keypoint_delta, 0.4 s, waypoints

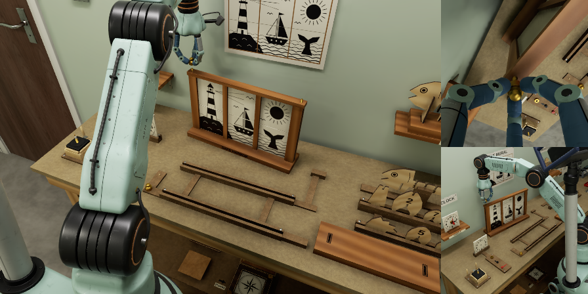R -95 470 941, 0 100 0, -38 0 -93, 15, tips 0 -14 146, 14 8 146, -14 8 146. Base. Camera 754, -1 66 75, 100 1 0

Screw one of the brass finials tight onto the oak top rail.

R498510500495499488505499514t500507497i489495495m510495494 B500500500
